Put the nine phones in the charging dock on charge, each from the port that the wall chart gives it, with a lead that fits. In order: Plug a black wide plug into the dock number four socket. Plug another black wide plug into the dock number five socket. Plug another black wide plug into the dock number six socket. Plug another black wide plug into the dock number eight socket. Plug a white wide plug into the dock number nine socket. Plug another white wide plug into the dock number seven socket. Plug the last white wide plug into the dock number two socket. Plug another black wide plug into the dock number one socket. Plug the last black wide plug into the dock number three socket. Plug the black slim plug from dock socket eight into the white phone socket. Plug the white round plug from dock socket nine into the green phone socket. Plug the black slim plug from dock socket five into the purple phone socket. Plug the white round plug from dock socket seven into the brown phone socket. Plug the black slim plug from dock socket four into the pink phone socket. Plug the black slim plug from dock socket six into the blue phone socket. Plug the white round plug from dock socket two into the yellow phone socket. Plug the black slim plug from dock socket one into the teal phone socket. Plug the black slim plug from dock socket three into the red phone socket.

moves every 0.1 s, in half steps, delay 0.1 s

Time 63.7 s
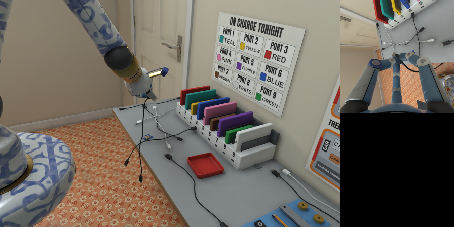C528 R488592455529571564468570437005t500498643i514505646m486505645e429481388

R585518524499538498500
R588518525501536498500
R592518526501536498500m509499497
R595518531501534498500
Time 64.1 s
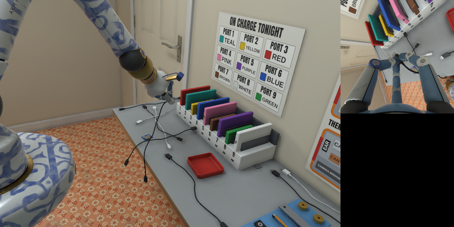C528 R506596460545571554452570447005t500498643i513505646m486505645e433487399

R597518534501532498500
R595518531501530498500
R592516528501526498500
R578518527501522498500
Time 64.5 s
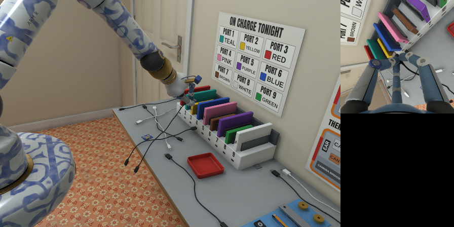C528 R526600467555572542442570458005t500498643i513505646m486505646e440498409

R565520521501518498500i492498496m509498496
R553516518501514498500
R548510515501512498500
R538508512501510498500
